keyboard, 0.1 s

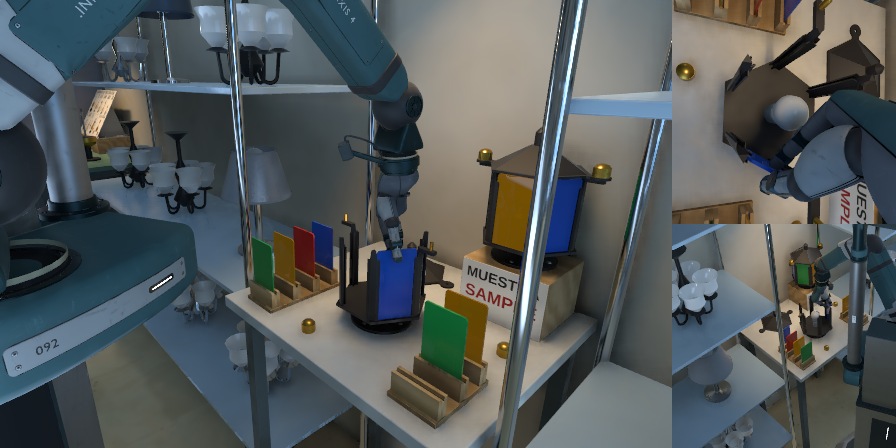R 97 273 645, 9 83 -56, 2 56 83, 1, tips 14 33 126, 16 55 127, 6 44 67. Base. Camera 427, 0 32 95, 100 0 0

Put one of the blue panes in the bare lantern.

> r9 s1 z6 thumb 0 -3 -1 index 0 2 -1
